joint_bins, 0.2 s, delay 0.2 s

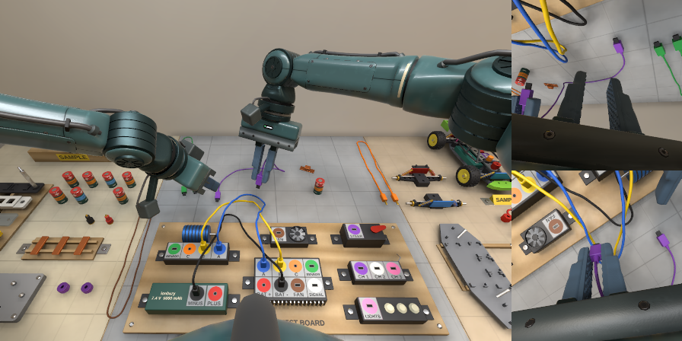R joints 96 11 -104 63 124 -86 69, 490 -11 931, -34 19 -92, 37 93 6, 12. L joints 112 41 -126 118 68 -40 53, 480 101 919, 43 -32 -84, 58 81 -1, 25. Torso joints 363. Base. Head 0 43. Camera 112 0 1296, 73 0 -68, 0 -100 0

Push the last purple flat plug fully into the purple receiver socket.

136 142 124 158 109 137 127 0 124 112 133 98 168 102 98 48 128 128 128 128 128 128
